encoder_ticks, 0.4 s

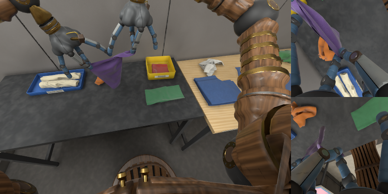R joints 33 102 -70 101 110 -100 -119, 619 -46 343, -3 14 -99, -97 -22 0, 0, tips 0 -3 178, 115 0 177, -12 5 181, -115 0 177. L joints 59 99 -74 115 -69 84 -109, 609 187 287, 6 -30 -95, -98 -20 0, 0, tips 0 9 182, 116 0 177, -3 -8 183, -116 0 177. Torso joints 264. Base. Head -10 54. Camera 109 -11 648, 58 -10 -81, -17 -99 0
2427,3203,1254,3201,3298,913,689,0,0,-3,178,115,0,177,-12,5,181,-115,0,177,2715,3176,1207,3356,1261,2999,808,0,0,9,182,116,0,177,-3,-8,183,-116,0,177,264,0,0,2048,1936,2662

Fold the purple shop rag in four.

2401,3209,1224,3194,3277,907,706,0,0,9,171,115,0,177,0,-19,168,-116,0,177,2684,3225,1190,3311,1268,3062,792,0,0,-9,172,116,0,176,0,17,170,-116,0,177,264,0,0,2048,1936,2662
